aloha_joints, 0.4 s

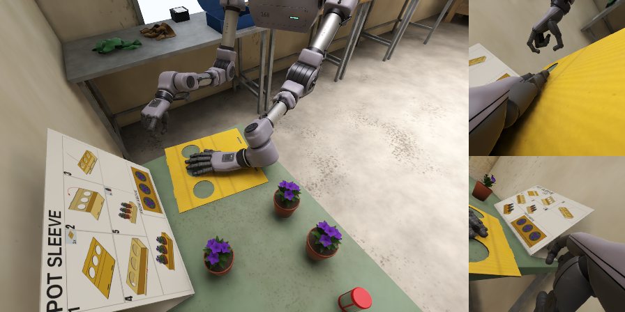R joints 21 0 93 11 -47 -11, 674 -239 897, 50 8 -86, 85 13 50, 28, tips 16 17 108, 24 76 110, 5 43 74, -11 40 66, -27 37 60. L joints 47 -9 42 52 -65 -77, 670 -7 808, 15 -38 -91, -33 85 -41, 31, tips 58 -103 75, 30 -143 96, 5 -154 101, -20 -144 98, -44 -120 88. Torso joints 416. Base. Camera 1053 299 1445, -57 -33 -75, -45 89 -4
[0.825, -0.160, 0.727, 0.906, -1.140, -1.336, 0.32, 0.058, -0.103, 0.075, 0.030, -0.143, 0.096, 0.005, -0.154, 0.101, -0.020, -0.144, 0.098, -0.044, -0.120, 0.088, 0.359, -0.003, 1.624, 0.192, -0.824, -0.191, 0.29, 0.016, 0.017, 0.108, 0.024, 0.076, 0.110, 0.005, 0.043, 0.074, -0.011, 0.040, 0.066, -0.027, 0.037, 0.060, 0.416, 0.000, 0.000, 0.000]

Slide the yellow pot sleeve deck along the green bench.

[0.798, -0.185, 0.890, 0.805, -1.234, -1.196, 0.24, 0.056, -0.104, 0.074, 0.030, -0.142, 0.098, 0.005, -0.146, 0.109, -0.020, -0.144, 0.098, -0.045, -0.123, 0.084, 0.360, -0.003, 1.623, 0.192, -0.824, -0.190, 0.30, 0.015, 0.017, 0.109, 0.024, 0.077, 0.110, 0.005, 0.043, 0.073, -0.011, 0.040, 0.065, -0.027, 0.038, 0.060, 0.416, 0.000, 0.000, 0.000]
